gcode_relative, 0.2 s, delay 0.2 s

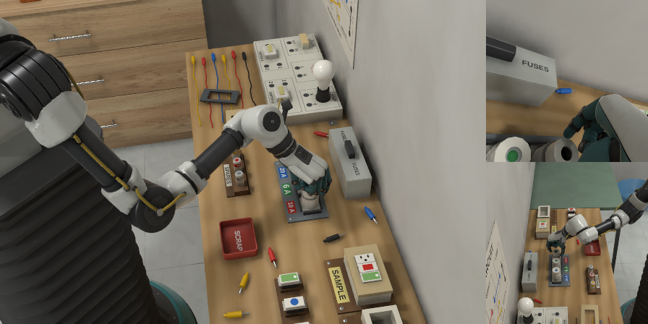R 444 -449 64, 1 1 -100, 33 -94 0, 28, tips 15 17 124, 15 76 125, 6 44 74, -10 40 66, -21 39 60. Base. Camera -320 -1013 1093, 50 51 -70, 66 -74 -7

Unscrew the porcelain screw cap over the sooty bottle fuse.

G91 G1 X0.0 Y-0.2 Z-0.9 A-0.2 B0.2 C-22.9 S28.0
